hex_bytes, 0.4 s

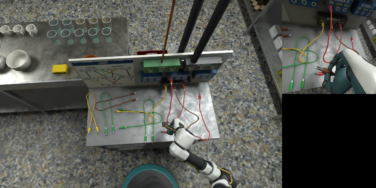R 155 988 169, -34 93 -11, 43 26 86, 3, tips 19 33 107, 18 57 110, 6 45 63, -10 43 56, -22 41 51. Base. Camera 2003, -1 93 36, 100 1 0

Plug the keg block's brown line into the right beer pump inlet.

6FBC905335BF880C37FFF7E979C8597E784E85B80080E7E48058127F37FA80D7F1800800800
